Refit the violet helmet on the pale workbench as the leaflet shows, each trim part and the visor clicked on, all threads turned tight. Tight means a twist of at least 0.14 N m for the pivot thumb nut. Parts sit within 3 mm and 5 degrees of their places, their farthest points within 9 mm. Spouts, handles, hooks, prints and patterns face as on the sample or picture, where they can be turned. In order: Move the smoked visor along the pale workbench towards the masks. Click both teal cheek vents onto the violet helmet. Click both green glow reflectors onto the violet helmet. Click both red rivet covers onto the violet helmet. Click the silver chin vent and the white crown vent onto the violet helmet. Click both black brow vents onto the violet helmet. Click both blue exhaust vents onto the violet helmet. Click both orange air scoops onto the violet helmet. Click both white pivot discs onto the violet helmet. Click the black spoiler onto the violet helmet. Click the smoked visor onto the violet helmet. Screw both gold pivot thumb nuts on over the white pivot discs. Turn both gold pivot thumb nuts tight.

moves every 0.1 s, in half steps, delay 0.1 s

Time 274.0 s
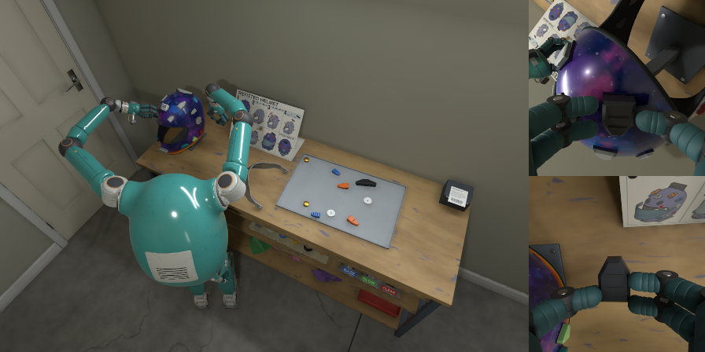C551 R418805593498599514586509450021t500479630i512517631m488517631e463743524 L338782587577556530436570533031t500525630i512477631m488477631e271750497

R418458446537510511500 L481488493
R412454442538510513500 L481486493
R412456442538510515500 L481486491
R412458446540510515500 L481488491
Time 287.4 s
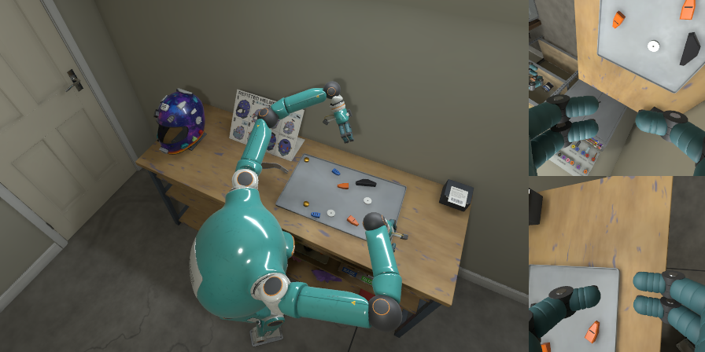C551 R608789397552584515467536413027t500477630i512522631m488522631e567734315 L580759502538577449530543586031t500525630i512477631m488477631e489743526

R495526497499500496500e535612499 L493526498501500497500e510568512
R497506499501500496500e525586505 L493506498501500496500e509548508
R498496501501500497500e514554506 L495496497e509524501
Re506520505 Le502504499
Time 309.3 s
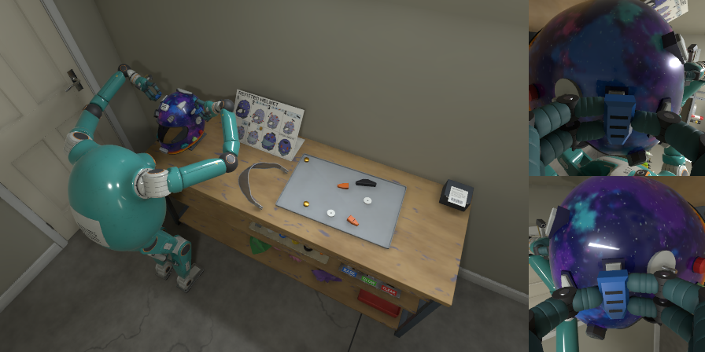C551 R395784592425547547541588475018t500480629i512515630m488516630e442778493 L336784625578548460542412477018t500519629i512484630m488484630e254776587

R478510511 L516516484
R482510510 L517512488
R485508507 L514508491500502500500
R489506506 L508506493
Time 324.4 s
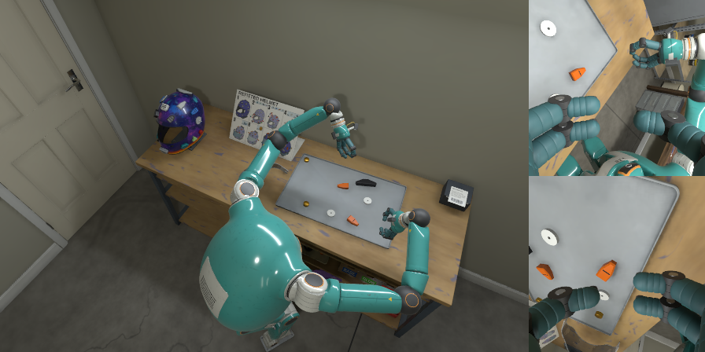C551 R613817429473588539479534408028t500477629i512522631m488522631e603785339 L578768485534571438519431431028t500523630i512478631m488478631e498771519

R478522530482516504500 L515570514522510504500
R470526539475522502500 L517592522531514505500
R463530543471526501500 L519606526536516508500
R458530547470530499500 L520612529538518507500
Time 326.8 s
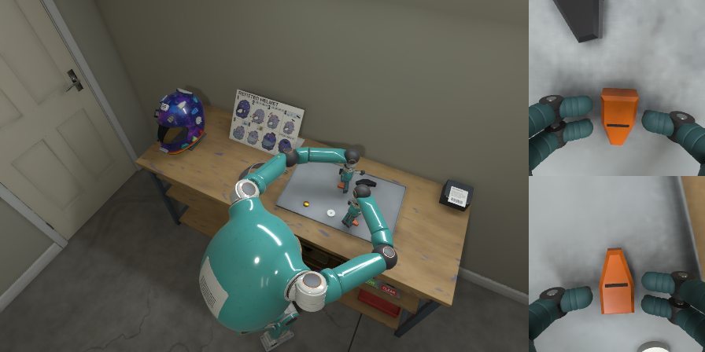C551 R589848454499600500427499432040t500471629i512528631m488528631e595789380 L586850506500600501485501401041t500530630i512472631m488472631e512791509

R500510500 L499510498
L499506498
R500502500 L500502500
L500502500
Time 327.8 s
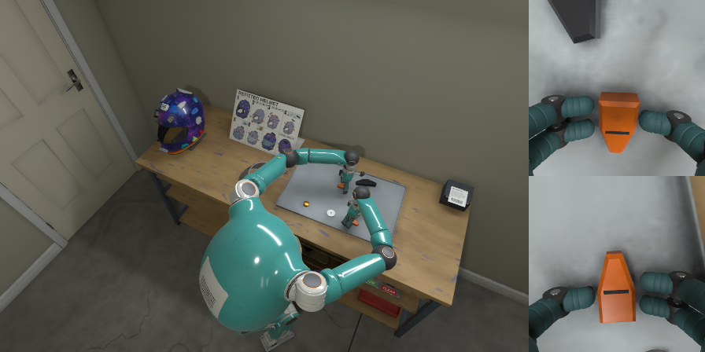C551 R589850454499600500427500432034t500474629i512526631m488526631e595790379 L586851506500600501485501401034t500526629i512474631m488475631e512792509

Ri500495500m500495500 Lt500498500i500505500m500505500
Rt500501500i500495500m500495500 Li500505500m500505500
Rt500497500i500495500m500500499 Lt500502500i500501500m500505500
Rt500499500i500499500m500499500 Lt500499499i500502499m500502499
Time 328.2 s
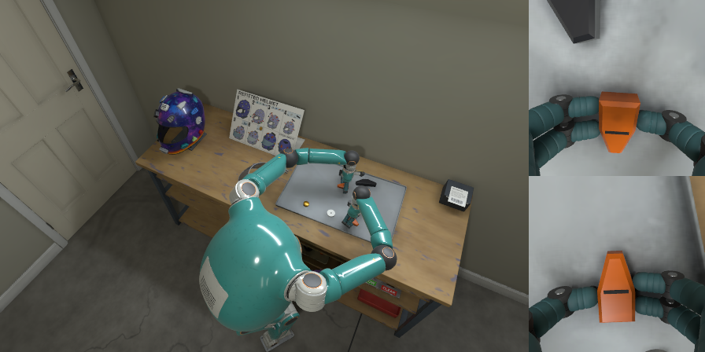C551 R589850454499600500427500432027t500476629i512521631m488521631e595790379 L586851506500600500485500401027t500524630i512479631m488480631e512792509

Rt500505498i500497498m500496498 Lt500493496i500506497m500505497
Rt500511495i500494496m500491496 Lt500487494i500510496m500508496
Rt500509496i500495497m500493497 Lt500486493i500510495m500510495
Ri500494498 Lt500486494i500512495m500511495
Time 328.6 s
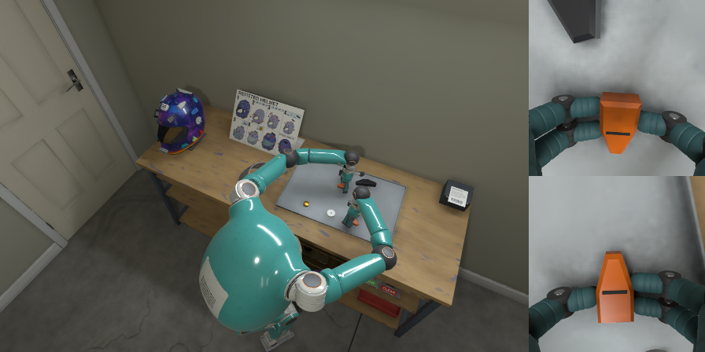C551 R589850454499600500427500432025t500477629i512519630m488520630e595790379 L586852506500600501485500401025t500523628i512481630m488481630e512792509

Rt500508497m500493498
Rt500509496i500492497m500492497 Lm500512495
Rt500510496m500491497
R500496500 L499496498498498501500
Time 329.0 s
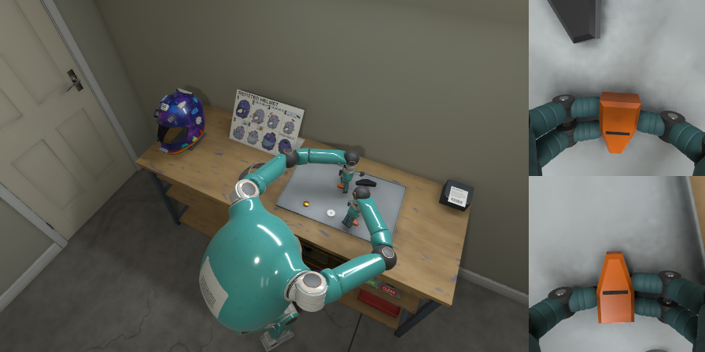C551 R589850454499600500427500432025t500477629i512519630m488519630e595790379 L586852506500600501485501401024t500522629i512481630m488481630e512792509

R501482497502498499500 L499480490493492498500
R503462495503496501500 L496460482486484496500
R503440489505490503500 L485436471480464496500
R503424482509484501500 L473418462477442499500
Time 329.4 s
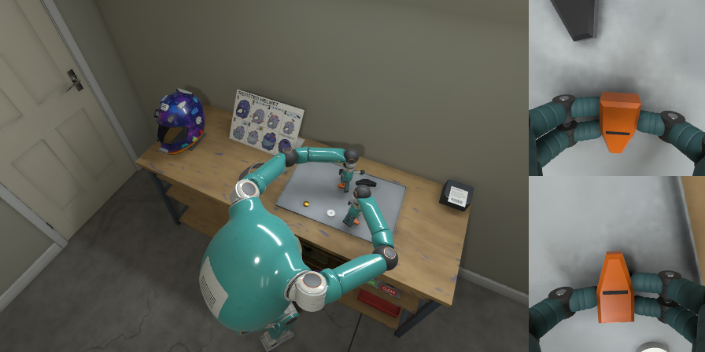C551 R589846453499600501428500431024t500478629i512519630m488519630e595788378 L586847504501600495491495401024t500522629i512481630m488481630e510791510

R505414475511480501500 L463408455476426503500
R506412473513478502500 L458406454475418508500
R507412470513476502500 L455406456477412514500
R507410468515474502500 L451406457476410518500
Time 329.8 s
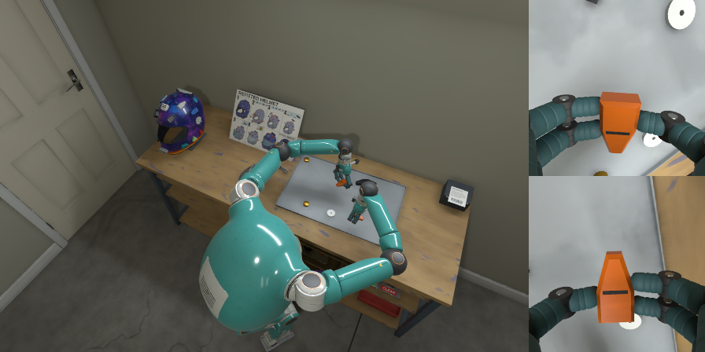C551 R590831449498600508436505423024t500478629i512519630m488519630e600780370 L580830495506598481534480408024t500522629i512481630m488481630e502787516

R507410468515474500500 L451408457478410522500
R509412468515474500500 L451412457478410524500
R509412468516474499500 L451412457477408526500
R509412468518474498500 L449414459477408528500
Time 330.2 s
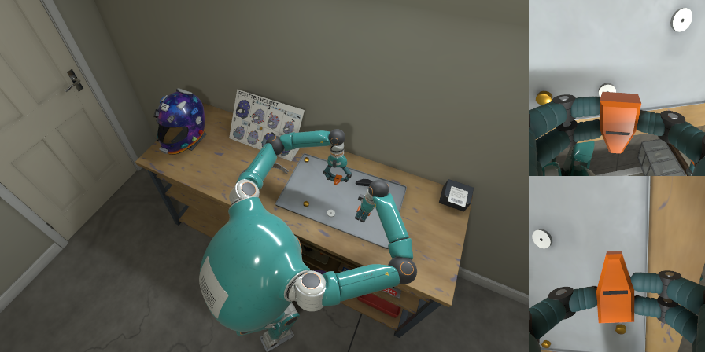C551 R591808442495598520455515412024t500478629i512519630m488519630e602772359 L568807484510595470590478462024t500522629i512481630m488481630e495780520

R506412467518472496500 L449414459478410530500
R508414466518472496500 L449416459477412533500
R508414466517472495500 L450418461475412535500
R509414468517474495500 L451418463475414535500
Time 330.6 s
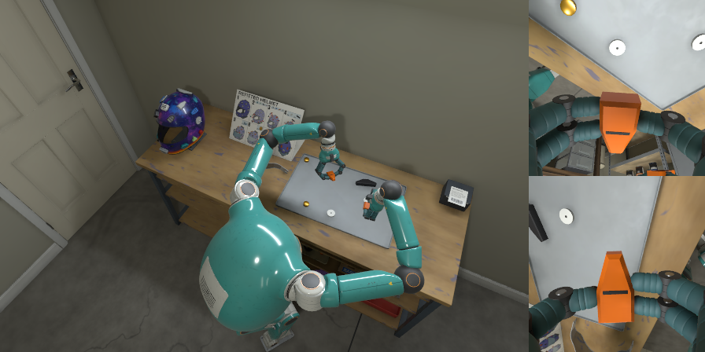C551 R593789435492594532474529408024t500478629i512519630m488519630e603766349 L557788475513592462595499530024t500522629i512481630m488481630e489771523

R507420468517476495500 L453424464479420534500
R506430473515478495500 L457436470481430531500
R506446479513482494500 L467450477485444526500
R504462486509488495500 L478464484489460518500
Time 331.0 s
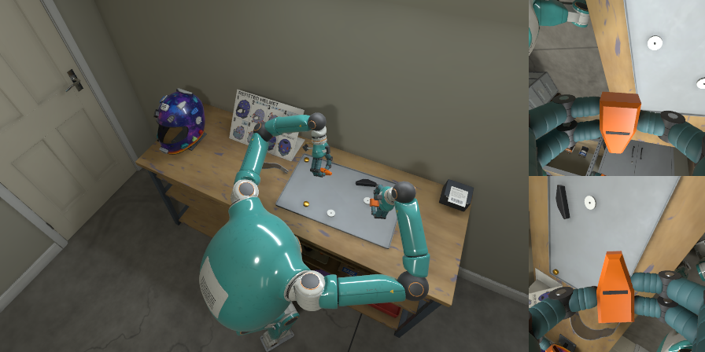C551 R594771428489590542493542409024t500478629i512519630m488519630e602761343 L547772467515588456559527576024t500522629i512481630m488481630e482760523

R503480491504494499500 L489482491493480511500
hold
hold
hold
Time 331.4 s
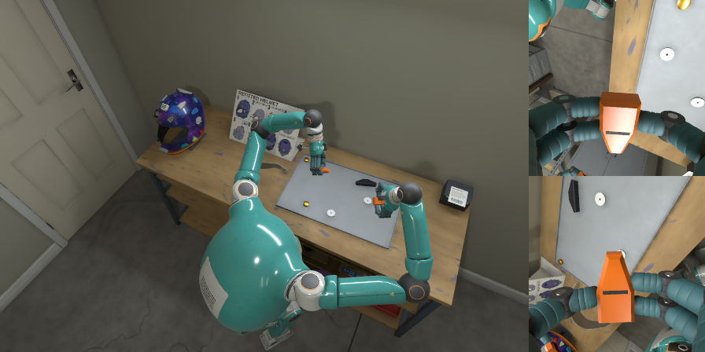C551 R595765426488588545499545411024t500478629i512519630m488519630e602760341 L544767465516588454541536584024t500522629i512481630m488481630e481757523

hold
B499502501
B498506504
B497510507
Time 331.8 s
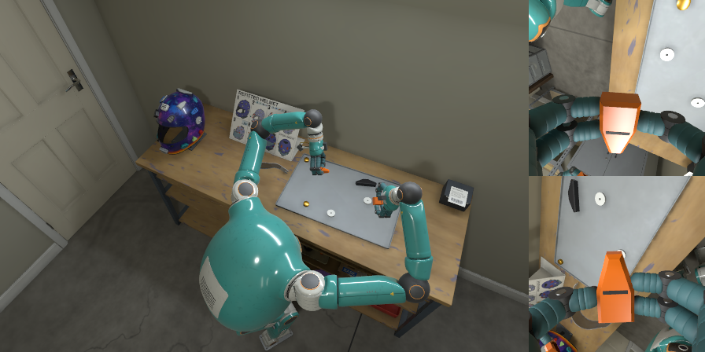C551 R595766427488588545499545411024t500478629i512519630m488519630e602760341 L543767465516588454541536584024t500522629i512481630m488481630e480757523

B495514510
B494517512
B493521514
R498500501 B491524517
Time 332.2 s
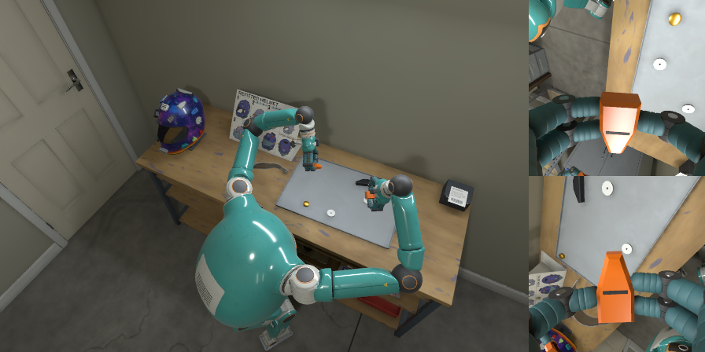C551 R588766435486588545502545411024t500478629i512519630m488519630e599760349 L535767472517588455539536585024t500522629i512481630m488481630e472757527

B490527519
B489529521
B488532522
B488534524
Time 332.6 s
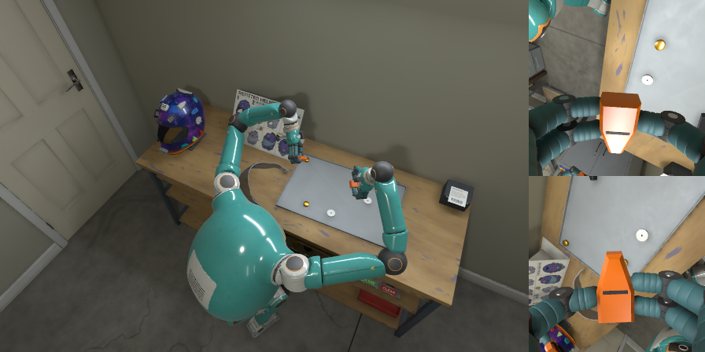C551 R574766450484588544507545411024t500478629i512519630m488519630e591760364 L520767484520588456533536587024t500522629i512481630m488481630e454757535

B487536525
B486537526
B486537526
B486537527
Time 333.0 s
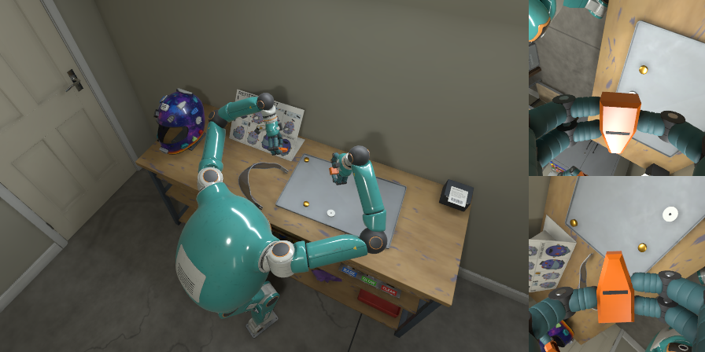C551 R556766468480588542514545412024t500478629i512519630m488519630e579760383 L499767497523587458527536589024t500522629i512481630m488481630e430757543

B486537526
B487537526
B487536525
B487535525
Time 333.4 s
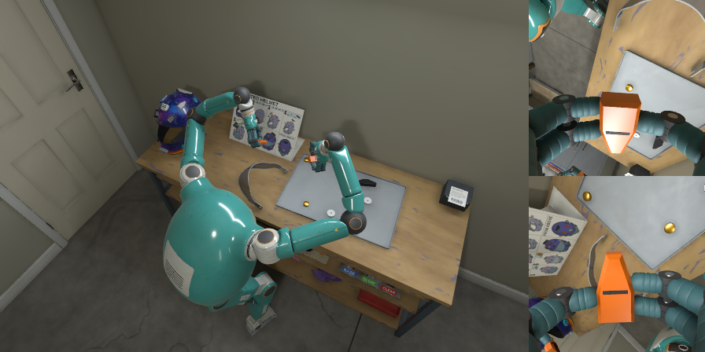C551 R535766485477588541521545413024t500478629i512519630m488519630e565760402 L476767510527587460519536591024t500522629i512481630m488481630e404757549

B488533524
B489531522
B490528520
B491525518
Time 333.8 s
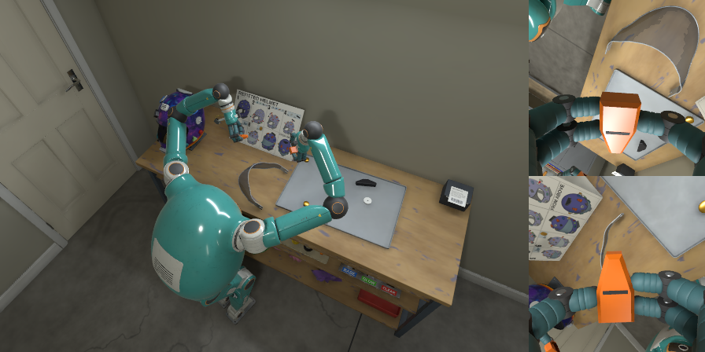C551 R516766498474589539527545415024t500478629i512519630m488519630e552760418 L455767519530587462513536592024t500522629i512481630m488481630e379757554

R502500499 B492523516
B493520513
Rt500509497m500490496 B494516511
B496511508
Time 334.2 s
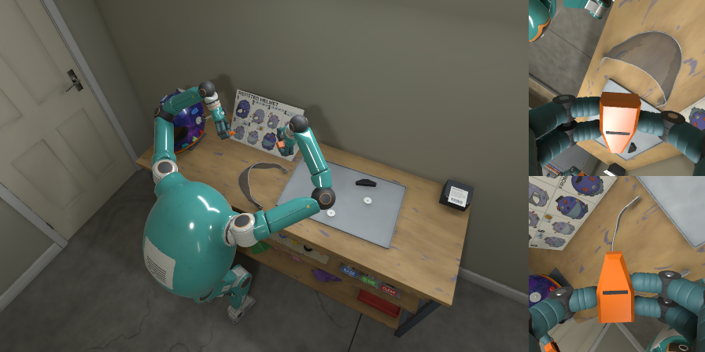C551 R503766507473589538531545416024t500478629i512519630m488519630e541760429 L441767524531587463509536593024t500522629i512481630m488481630e363757555

B497508505
Lm500512493 B498504503
B500502502
B501503502
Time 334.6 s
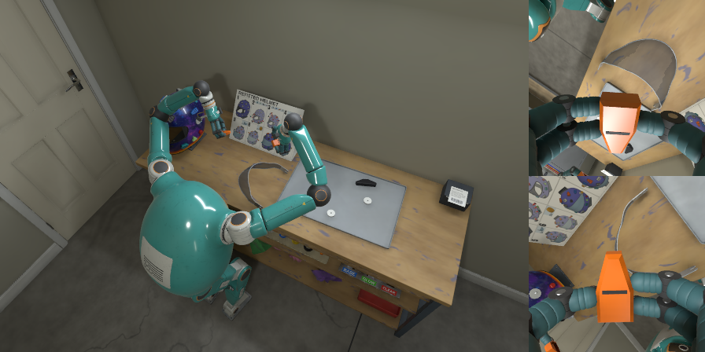C551 R498766509472589537533545417024t500477629i512519630m488519630e537760432 L437767526532587463507536593024t500522629i512481630m488481630e357757556

B501507505
B500512508
B500516510
B501519512
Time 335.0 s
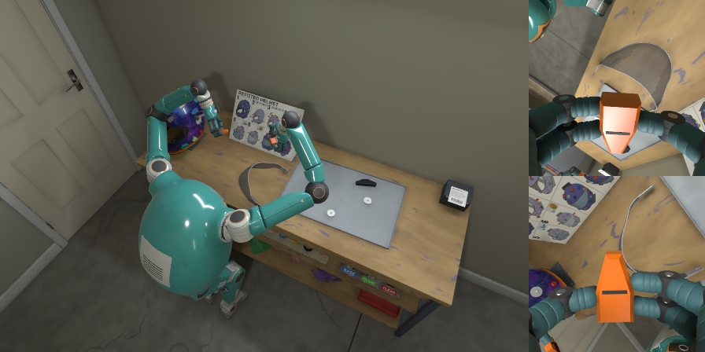C551 R495766513471588537534545418024t500477629i512519630m488519630e535760436 L433767528532588464506536593024t500522629i512481630m488481630e353757557

B501522515
B501525517
B501527518
B501530520
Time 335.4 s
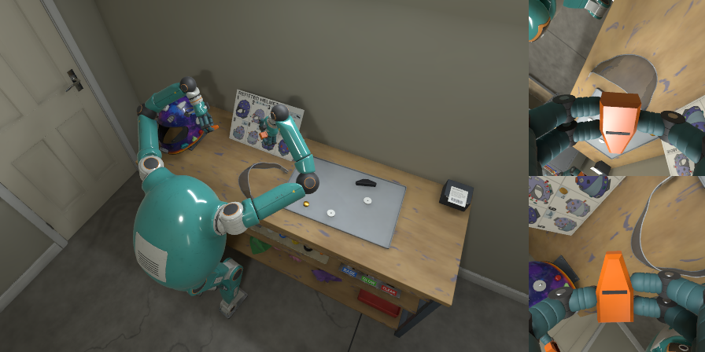C551 R485766522470588536537545419024t500477629i512519630m488519630e527760448 L422767535534588465502536593024t500522629i512481630m488481630e340757561

B501532521
B501534523
B501536524
B501537525
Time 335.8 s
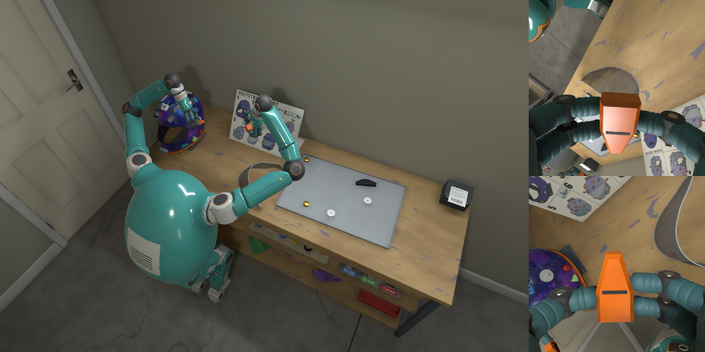C551 R465766538467588533543545422024t500477629i512519630m488519630e515760465 L401767546536588468495536593024t500522629i512481630m488481630e320757565

B501538525
B501538525
B501538525
B501538526
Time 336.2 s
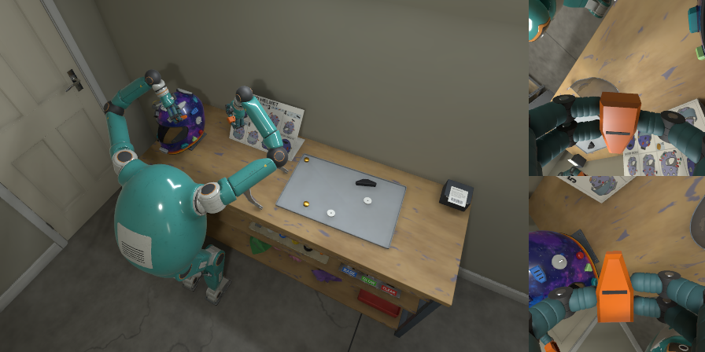C551 R445766551465588531548545425024t500477629i512519630m488519630e498760483 L381767555538587470489536593024t500522629i512481630m488481630e297757568

B501538525
B502536524
B502535523
B501533522
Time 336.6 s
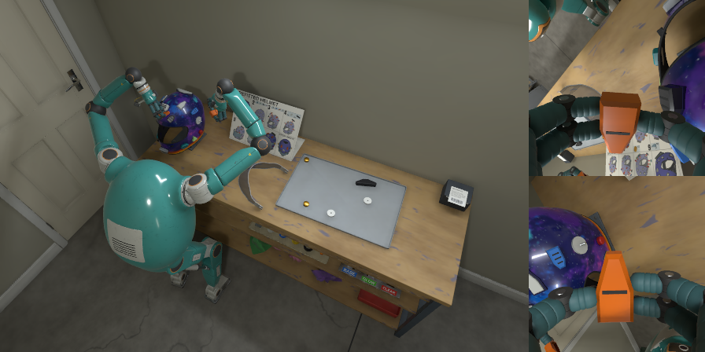C551 R420766565463589528555545429024t500477629i512519630m488519630e481760501 L356767564541587474481536591024t500522629i512481630m488481630e273757570

B501531521
B501528520
B501526517
B501523515
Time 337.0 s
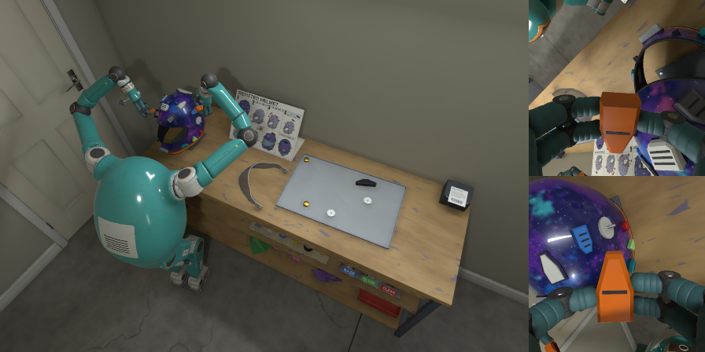C551 R401766574461589525559545433024t500477629i512519630m488519630e465760514 L337767569542587476475536590024t500522629i512481630m488481630e253757570

B501519513
B500516511
B500513508
B500509506
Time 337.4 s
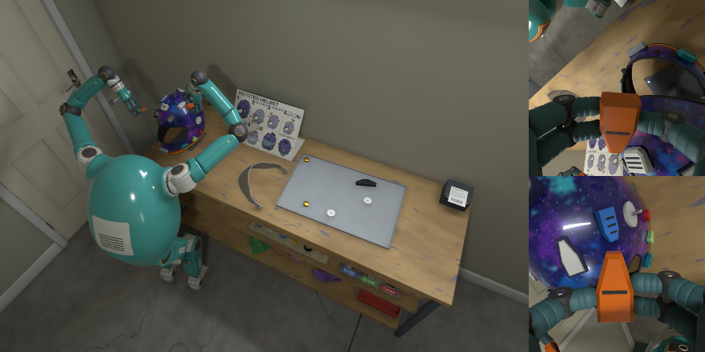C551 R389766579460589524561545435024t500477629i512519630m488519630e455760522 L326767571543587478472536589024t500522629i512481630m488481630e241757569

B501505504
Rt500510495
hold
hold
